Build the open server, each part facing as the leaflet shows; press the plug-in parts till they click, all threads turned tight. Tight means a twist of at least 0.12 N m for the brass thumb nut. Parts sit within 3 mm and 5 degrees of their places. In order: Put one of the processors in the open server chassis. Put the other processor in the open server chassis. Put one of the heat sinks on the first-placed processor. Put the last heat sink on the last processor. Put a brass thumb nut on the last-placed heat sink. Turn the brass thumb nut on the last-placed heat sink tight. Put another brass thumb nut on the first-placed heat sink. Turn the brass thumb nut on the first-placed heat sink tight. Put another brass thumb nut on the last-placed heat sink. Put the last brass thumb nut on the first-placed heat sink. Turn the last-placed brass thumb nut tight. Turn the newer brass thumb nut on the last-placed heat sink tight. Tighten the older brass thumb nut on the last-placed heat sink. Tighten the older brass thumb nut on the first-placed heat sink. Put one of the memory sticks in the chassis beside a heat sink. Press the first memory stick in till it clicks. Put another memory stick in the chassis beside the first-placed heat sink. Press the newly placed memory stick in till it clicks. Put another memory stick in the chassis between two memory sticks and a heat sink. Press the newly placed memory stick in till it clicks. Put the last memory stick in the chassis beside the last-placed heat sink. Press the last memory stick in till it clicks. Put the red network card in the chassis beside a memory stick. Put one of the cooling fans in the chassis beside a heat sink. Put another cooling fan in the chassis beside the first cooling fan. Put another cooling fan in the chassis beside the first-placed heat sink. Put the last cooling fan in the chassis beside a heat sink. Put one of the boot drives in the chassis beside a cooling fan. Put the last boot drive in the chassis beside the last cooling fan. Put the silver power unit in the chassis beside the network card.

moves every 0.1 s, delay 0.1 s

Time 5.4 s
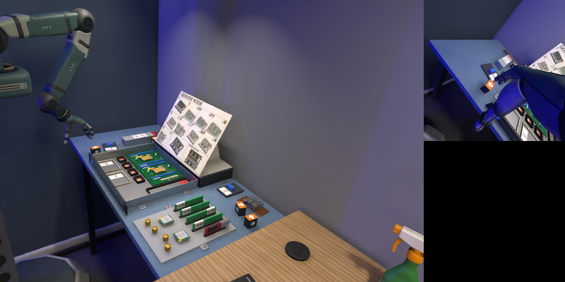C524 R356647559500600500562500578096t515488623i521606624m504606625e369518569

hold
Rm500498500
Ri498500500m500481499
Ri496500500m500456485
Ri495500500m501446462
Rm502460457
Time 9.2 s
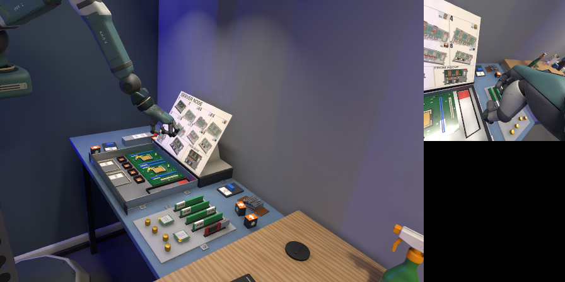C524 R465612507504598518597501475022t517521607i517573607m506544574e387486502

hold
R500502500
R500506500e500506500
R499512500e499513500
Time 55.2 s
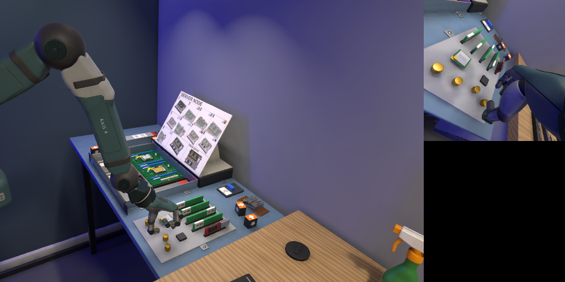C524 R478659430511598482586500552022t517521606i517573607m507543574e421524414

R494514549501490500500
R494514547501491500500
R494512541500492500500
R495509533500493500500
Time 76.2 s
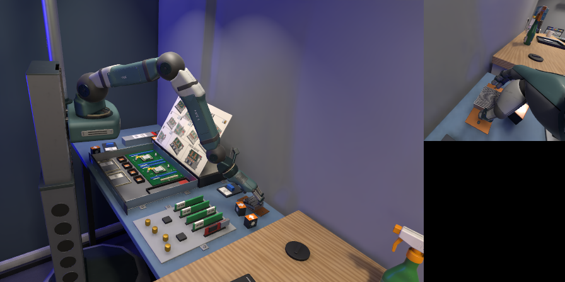C524 R558662490539586534566500425068t515506625i524589626m506589625e470546504

hold
hold
hold
hold
hold
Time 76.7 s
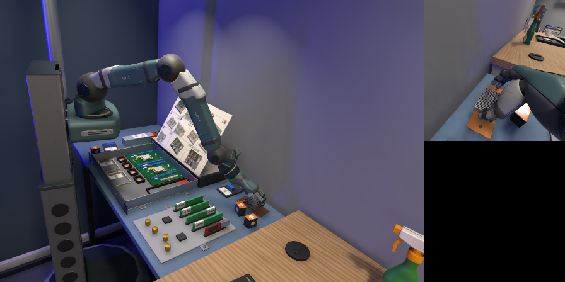C524 R558662490540585534565500424068t515505625i524589626m506589625e470546504

R500501499
R500503498
R500503498
R500503499
R500506500
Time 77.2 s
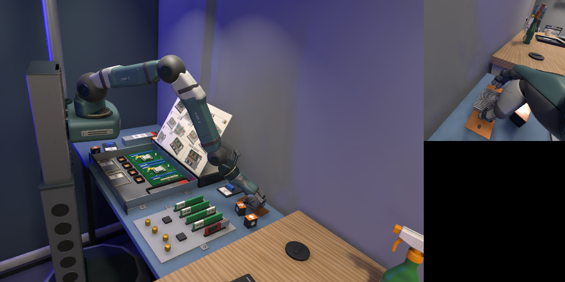C524 R558664489539585534565500424068t515505625i524589626m506589625e470547504

R500509500
R500511500
R500511500500500500500
R500507500
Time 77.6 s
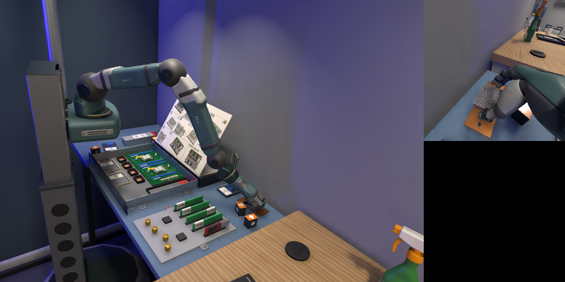C524 R558668489539586534565500424068t515505625i524589626m506589625e471551503

hold
hold
Rt500502499i500496499m500495500
hold
Rt500504500i500495500m500495500
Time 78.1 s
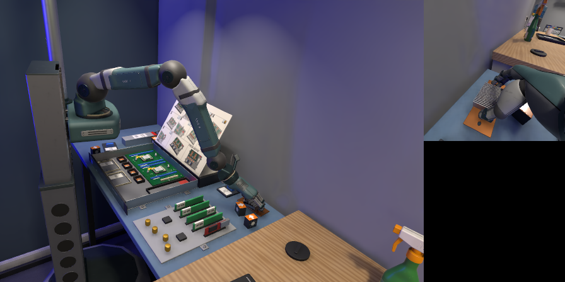C524 R558668489540585533565500424063t515507624i524585625m507585625e471551503

Rt500505500i500494500m500495500
Rt500505500m500495500
Rt500499500i500499500m499495500
Rt500501500m499500500
Rt500505500i500498500m499499500
R500500501499498502500t500507500i500497500
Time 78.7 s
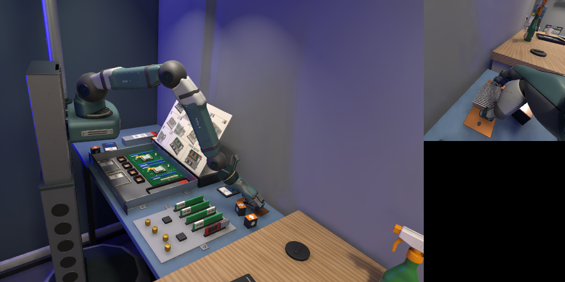C524 R558668489540585533565500424058t515509624i524582625m507582625e471551503

R501500501496494505500m500498500
R502500501493491507500t500505500i500496500m500497500
R503499501491489508500
R503499502491488508500t498505500
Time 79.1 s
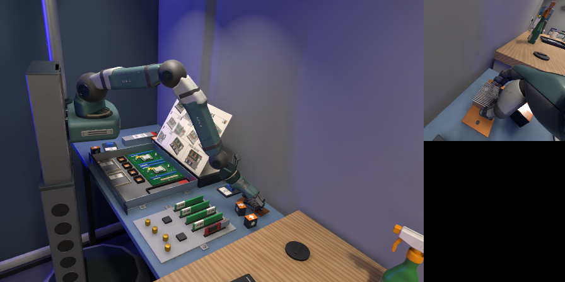C524 R558668489530591530572499430057t517510625i524582625m507582625e471550503

R502499502491487508500
R502499503490487507500
R502499503490486506500
R502499503490486505500
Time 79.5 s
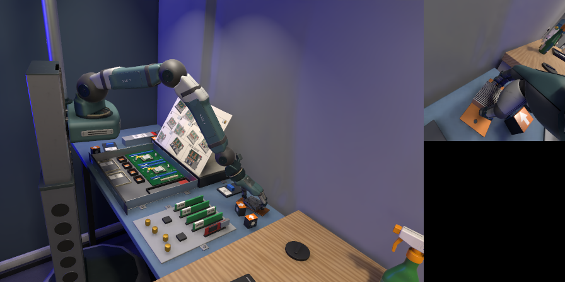C524 R559668489514597521584500445057t516510625i524582625m507581625e471550504

R502499502491486505500
R501499502491486504500
R501500503490486504500
R501500503490486503500
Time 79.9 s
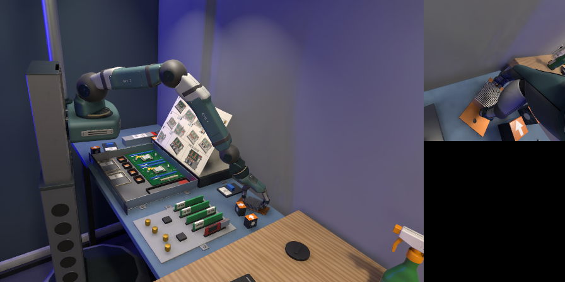C524 R559668489504599509593500464057t516510625i524582625m507581625e472551505

R501500502490486503500
R501500502491486502500
R500500503491487501500
R500500503494491501500
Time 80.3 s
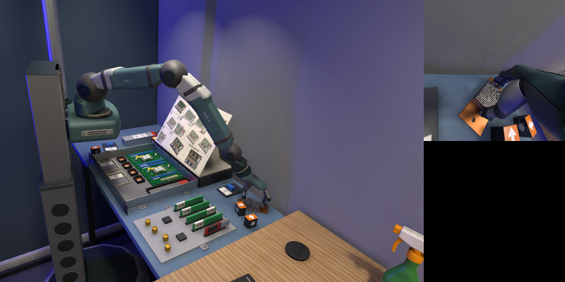C524 R559668489499600495599500484057t516510625i524582625m507581625e472551506

R500500502497496501500
hold
hold
hold
